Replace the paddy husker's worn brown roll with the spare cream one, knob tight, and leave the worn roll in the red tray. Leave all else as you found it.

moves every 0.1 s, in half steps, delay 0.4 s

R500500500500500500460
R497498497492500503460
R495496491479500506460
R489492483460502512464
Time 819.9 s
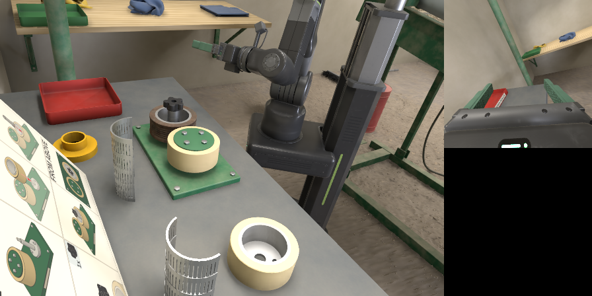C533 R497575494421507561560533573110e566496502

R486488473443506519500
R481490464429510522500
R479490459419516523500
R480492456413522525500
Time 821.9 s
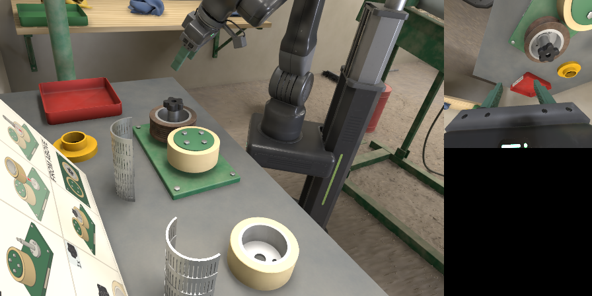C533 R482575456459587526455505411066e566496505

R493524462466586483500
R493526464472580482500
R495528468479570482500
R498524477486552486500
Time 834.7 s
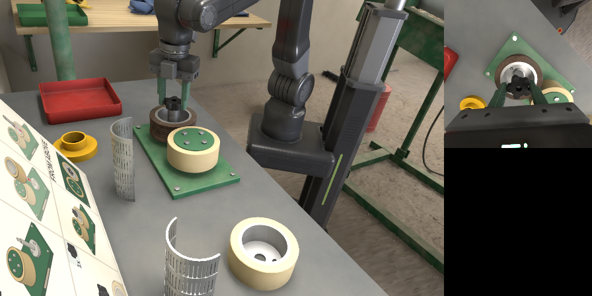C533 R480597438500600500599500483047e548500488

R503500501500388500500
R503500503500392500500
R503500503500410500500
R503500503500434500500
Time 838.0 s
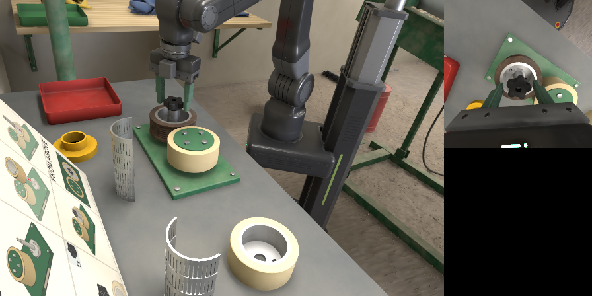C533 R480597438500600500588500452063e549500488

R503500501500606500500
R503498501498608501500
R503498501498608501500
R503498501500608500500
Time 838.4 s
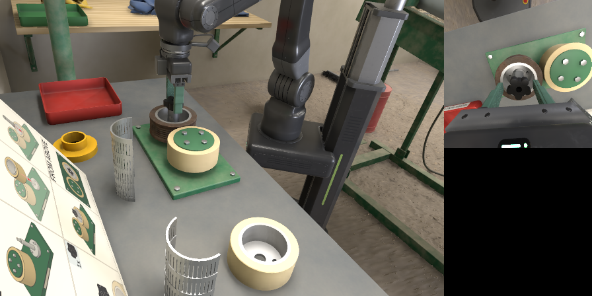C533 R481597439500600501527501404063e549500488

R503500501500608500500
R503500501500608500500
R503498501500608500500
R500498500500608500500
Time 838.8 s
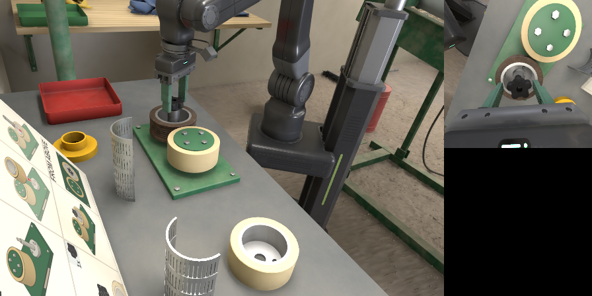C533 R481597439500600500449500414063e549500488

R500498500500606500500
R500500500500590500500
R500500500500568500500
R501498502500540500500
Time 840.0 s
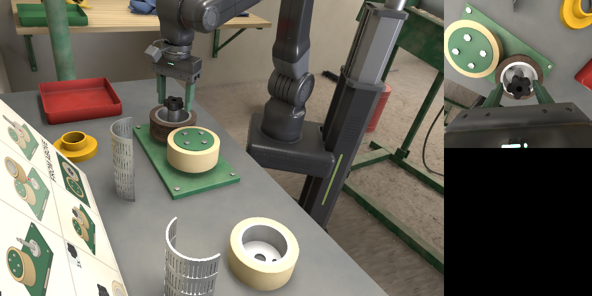C533 R481597438500600500408500539063e549500488

R503500503500500500490
R503500503500482500500
R503498503499458498500
R503498503500428500500
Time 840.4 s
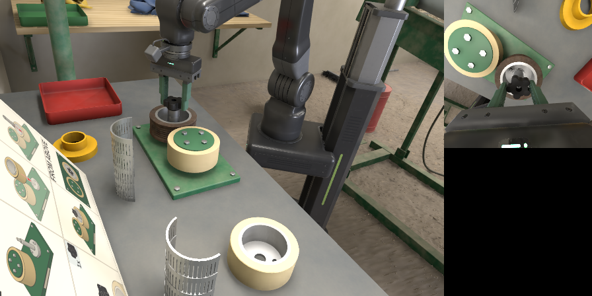C533 R481597438500600500408500538047e549500488

R503498503500402500500
R503498503499390498500
R503498503499386498500
R501498504500386500500
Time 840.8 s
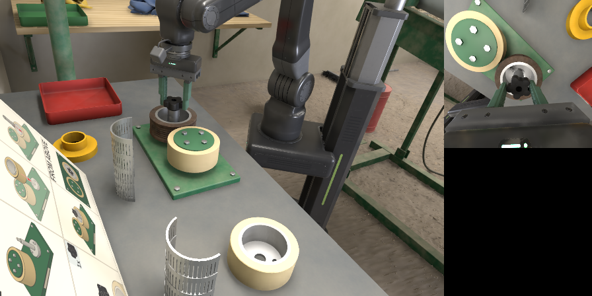C533 R481597438500600500402500518047e549500488

R501498504500386500500
R501498504502386499500
R501498504502386499500
R501498504500386500500
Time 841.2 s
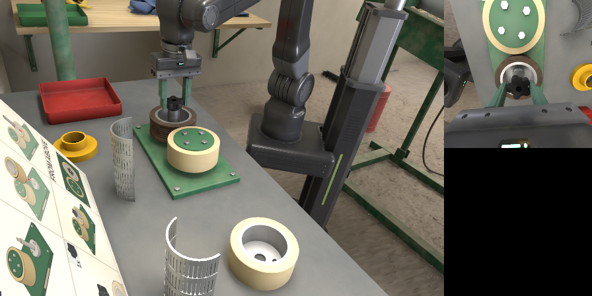C533 R481597438500600500419500441047e549500488

R501498502502386499500
R503498501502386499500
R503498501500388500500
R503500501500388500500
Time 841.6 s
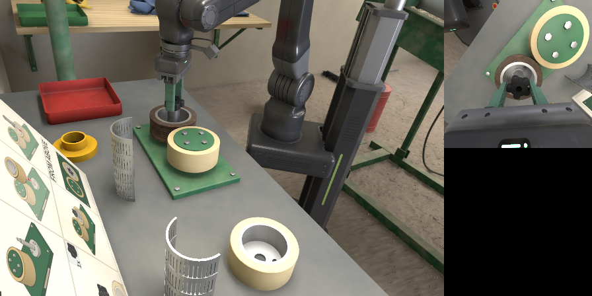C533 R480597438500600500489500401047e549500488

R503500501500386500500
R503500501500386500500
R503500501500386500500
R503500501500386500500
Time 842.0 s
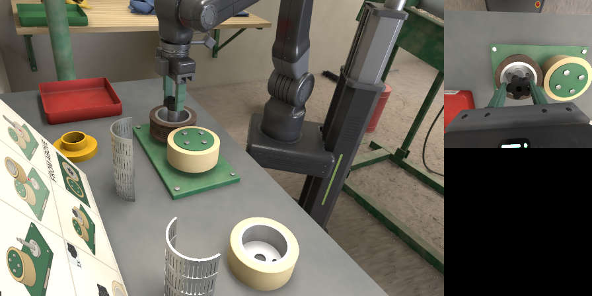C533 R480597438500600500566500425047e549500488

R503500501500386500500
R504500501500386500500
R504500501500388500500
R504500501500388500500
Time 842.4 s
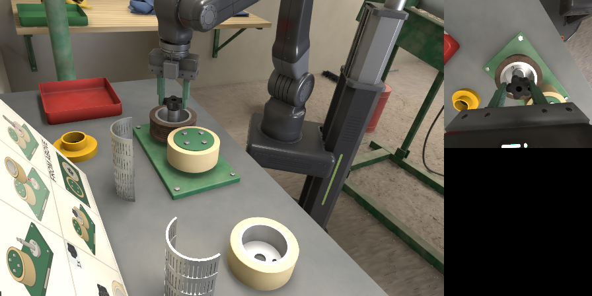C533 R480597438500600500600500500047e548500488

R504500501500388500500
R505500502500406500500
R505500502500430500500
R503500503500460500500
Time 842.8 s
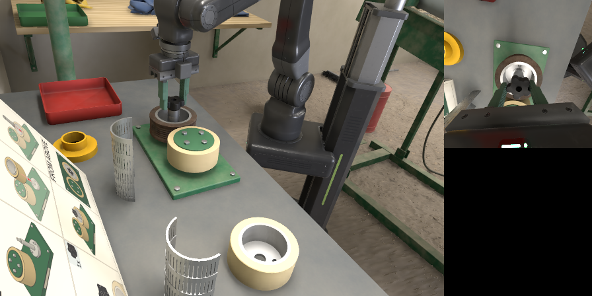C533 R480597438500600500567500574047e548500488

R503500503500484500500
hold
hold
R503500503500502500516
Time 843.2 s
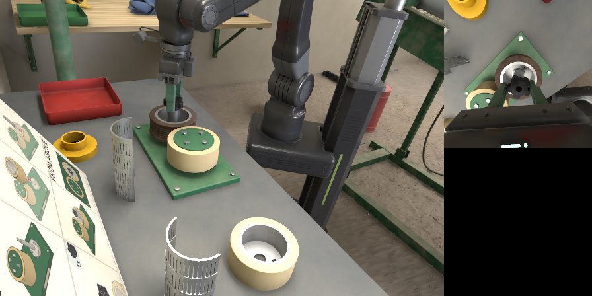C533 R480596438500600500511500599047e549500488

hold
hold
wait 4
R501498502
R501498502500518500500
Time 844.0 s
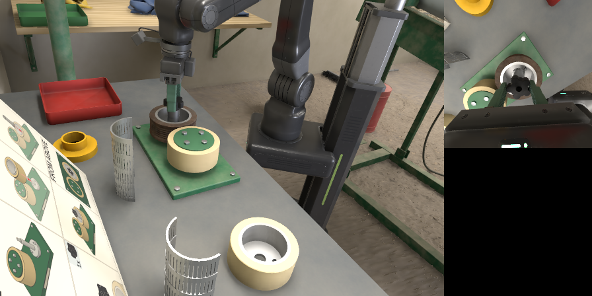C533 R480596438500600500508500600047e549500488

R501498502500560500500
R499498503500596500500
R499498503500610500500
R501500504500612500500
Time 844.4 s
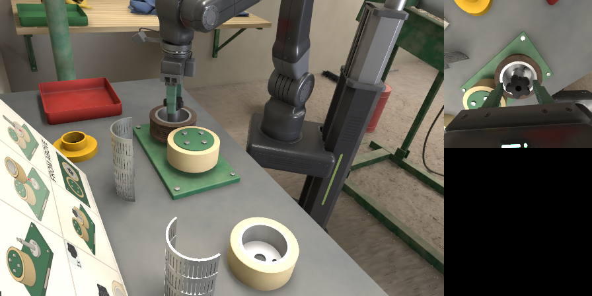C533 R481597438500600500510500600063e549500488

R501500504500614500500
R501498504500614500500
R501498502501612502500
R501498502501612502500
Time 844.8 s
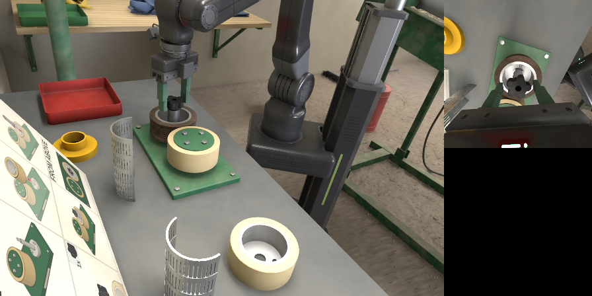C533 R480596438500600500571500570063e549500488

R503500501500612500500
R501500504500612500500
R501498502500612500500
R501498502498612501500
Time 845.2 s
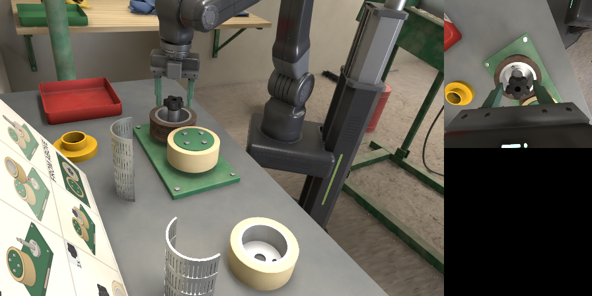C533 R480596438500600500600500494063e549500488

R503500501498614501500
R503500501500614500500
R500498500500612500500
R498498501500612500500
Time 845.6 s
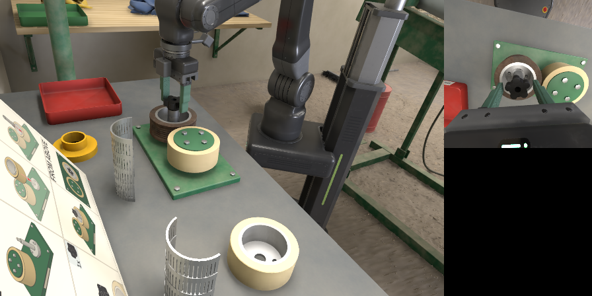C533 R481596438500600501563500422063e549500488

R501498502500612500500
R501500502500612500500
R501498502500612500500
R499498503500604500500
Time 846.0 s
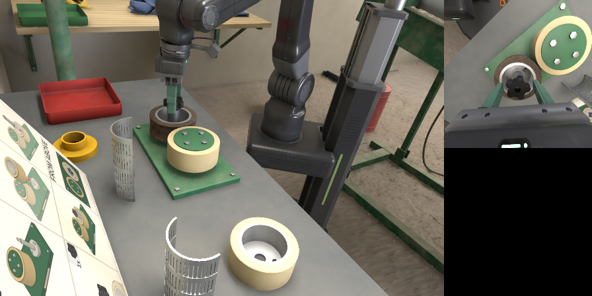C533 R481597438500600500484500401063e549500488

R499498504498582501500
R501500504498556501500
R501500502500528500500
hold
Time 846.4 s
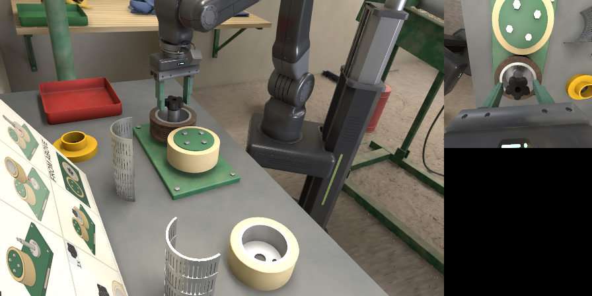C533 R480596438501600500416501445063e548500487

R501498502
R503498503500498500460
R501498502500500500460
R501498502500500500460
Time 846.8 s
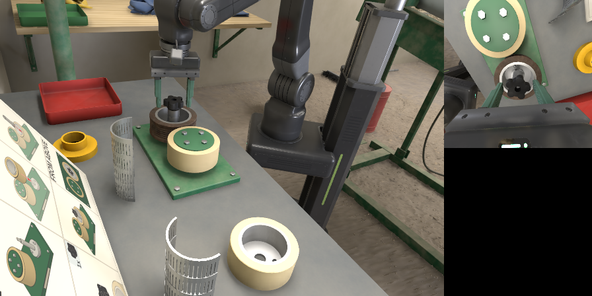C533 R480597438501600500403500477063e548500488

hold
R503500503500500500460
R503500503500500500490
R503500503500490500490
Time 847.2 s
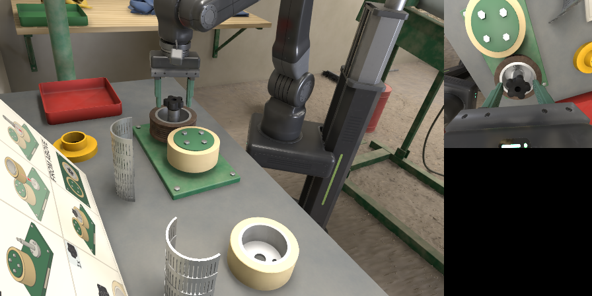C533 R480596438501600500403501477058e548500488

R503500503500470500490
R503500501500444500500
R504500501500416500500
R504500501500396500500
R505500502500390500500
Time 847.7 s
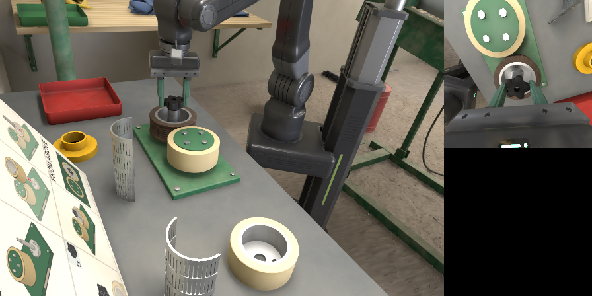C533 R480596438500600500403500475047e548500488

R505500502500388500500
R505500502500388500500
R505500502500388500500
R505500502500388500500
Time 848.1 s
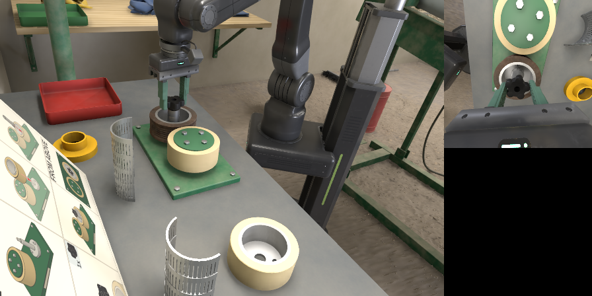C533 R480596438500600500432500427047e548500487

R505500502500388500500
R505500502499390498500
R505500502499390498500
R503500503500388500500
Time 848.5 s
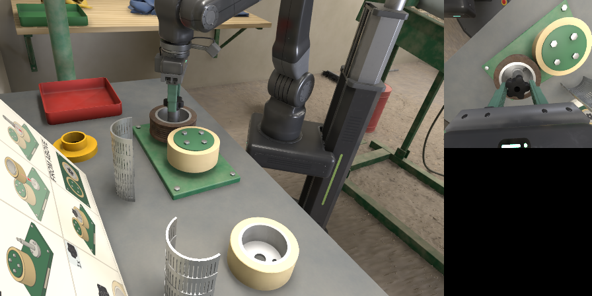C533 R480596438500600500508500400047e549500488

R504500505500388500500
R504500505499390498500
R503500503500390500500
R503500503500388500500
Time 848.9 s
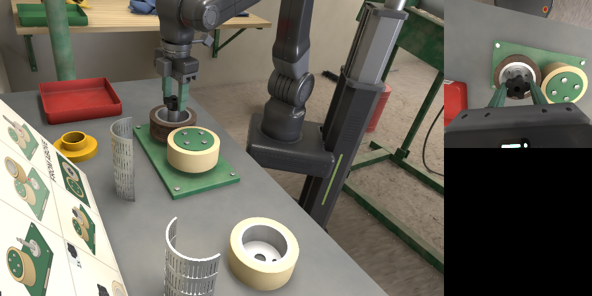C533 R481596438500600500578500437047e549500488

R503500503502388499500
R503500503500390500500
R503500503500390500500
R501500504502390499500
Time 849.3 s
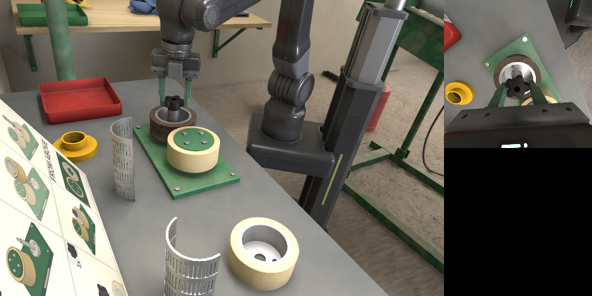C533 R481596438499600500599501515047e549500488

R501500504502398499500
R501500502499418498500
R503500501499444498500
R503500501500472500500
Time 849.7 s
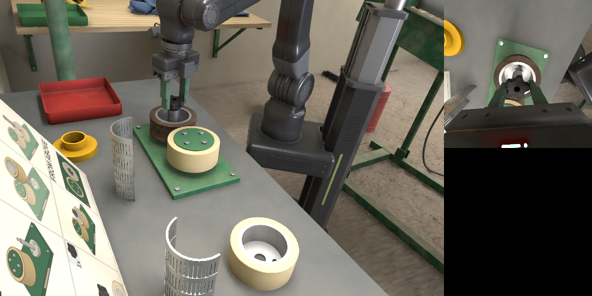C533 R481596438499600500557501582047e549500488

hold
hold
R503486503
R501472508
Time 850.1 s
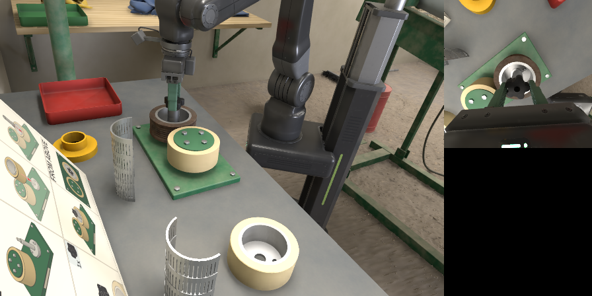C533 R480596438500600500499500600047e549500488

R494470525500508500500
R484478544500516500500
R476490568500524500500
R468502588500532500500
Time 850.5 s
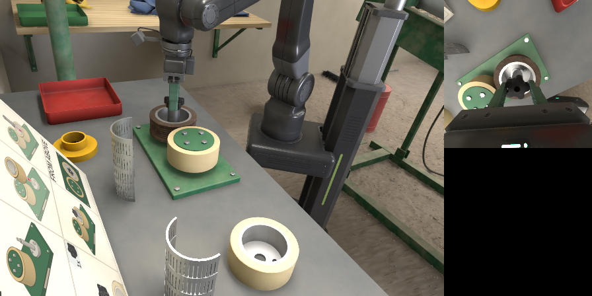C533 R480595438500600500495500600047e549500489

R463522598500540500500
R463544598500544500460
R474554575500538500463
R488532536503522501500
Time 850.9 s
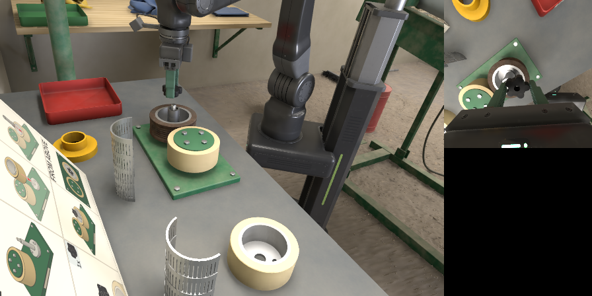C533 R477591447500600500506500600049e551499493

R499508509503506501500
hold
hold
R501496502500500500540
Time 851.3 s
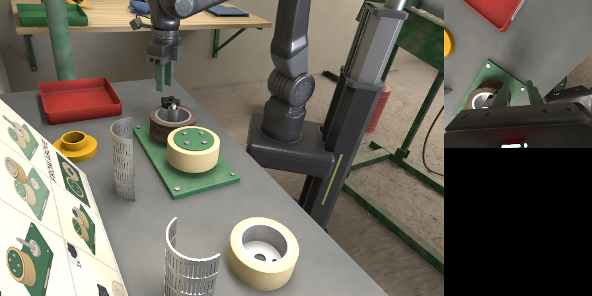C533 R470599466501600499534501594037e547499496

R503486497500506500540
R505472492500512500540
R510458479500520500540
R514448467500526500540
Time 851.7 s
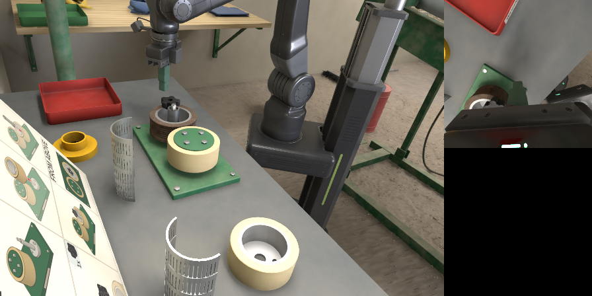C533 R470600467500600500537500593000e547499496

R519454453500530500540
R522468443500530500528
R521494441500524500500
R519516446500518500500
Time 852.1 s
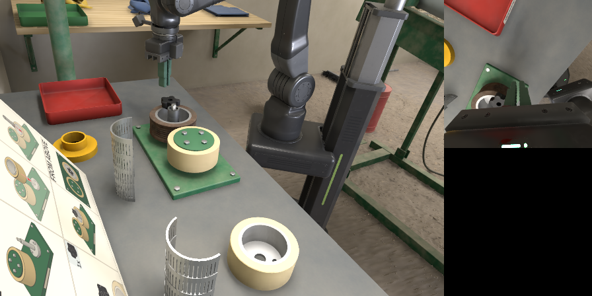C533 R471595465500600500545500589017e549498497

R513526461498510501500
R508524480498504501500
R504514494
hold
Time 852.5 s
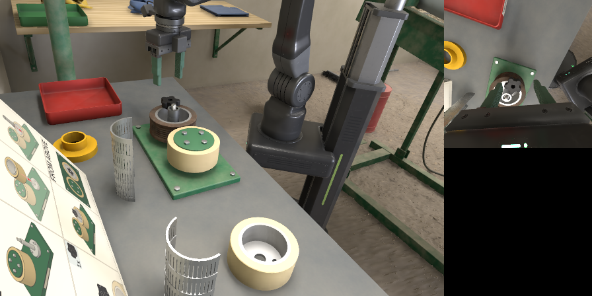C533 R475588454500600500562500578066e551498495

hold
hold
R501512502
R501526502
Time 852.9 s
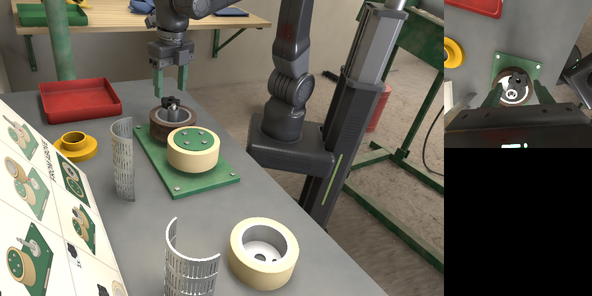C533 R477593448500600500566500575066e550499492

R499530503
R501528504
R501526502
R501522502
R501512502
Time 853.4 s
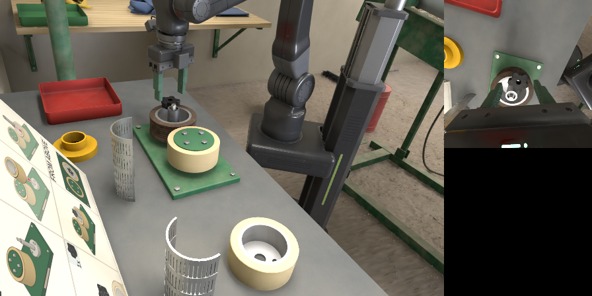C533 R477596448500600500566500575066e549499492

hold
hold
R501498502500500500460
R501498502500500500460
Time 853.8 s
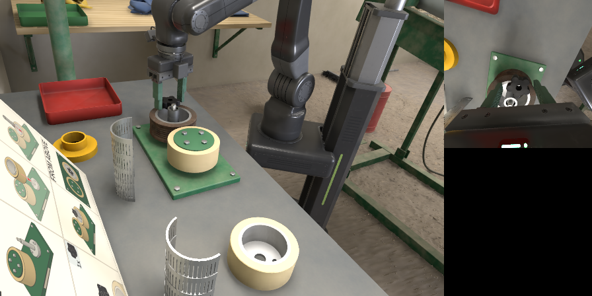C533 R477602448500600500566500575066e547500490

R501500502500500500460
R501500502500500500460
R501500502500500500490
R501500502500500500490
R501500502500500500490
